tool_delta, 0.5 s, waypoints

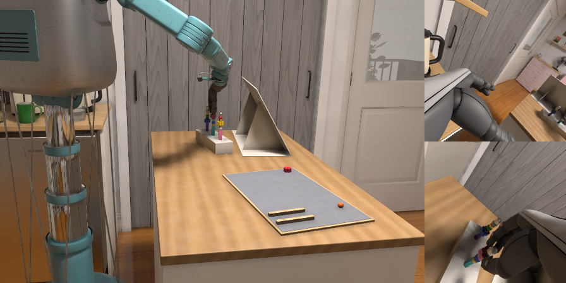R 11 309 1598, 1 100 -1, -13 1 99, 19, tips 15 29 124, 24 64 125, 6 64 125. L -676 164 1769, 85 37 -38, -36 -12 -93, 96, tips 15 12 123, 21 -106 124, 4 -106 125. Base. Camera 463, 0 27 96, 100 -2 0

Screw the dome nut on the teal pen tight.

R495502498498499389499t500500500i500500500 L500500500t500500500 B500500500
